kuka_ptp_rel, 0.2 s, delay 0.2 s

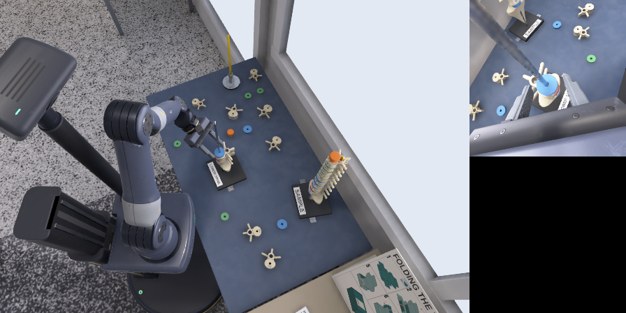R joints -82 37 99 -43 68 134, 249 337 232, 59 -31 -75, -46 -89 0, 54. Torso joints 535. Base. Camera 371 -187 1287, -4 42 -91, 100 3 -3

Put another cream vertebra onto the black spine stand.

PTP_REL {A1 4.04, A2 -8.33, A3 9.45, A4 -0.13, A5 -7.65, A6 -6.78}
